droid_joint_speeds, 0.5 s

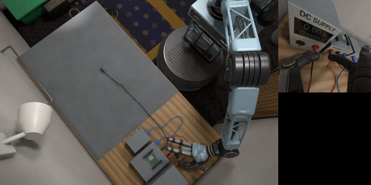R joints -36 61 17 89 82 -65 19, 773 443 72, 78 -34 -52, -8 -88 47, 23, tips 0 -27 160, 30 118 162, 0 20 160, -30 124 157. Torso joints 474. Camera 831 187 1207, -13 -14 -98, -74 67 0

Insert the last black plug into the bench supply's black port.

[0.15, -0.24, 0.03, 0.34, 0.25, -0.12, 0.39, 0.84, 0.000, 0.000, 0.000, 0.000, 0.000, 0.000, 0.000, 0.000, 0.000, 0.000, 0.000, 0.000, 0.000]
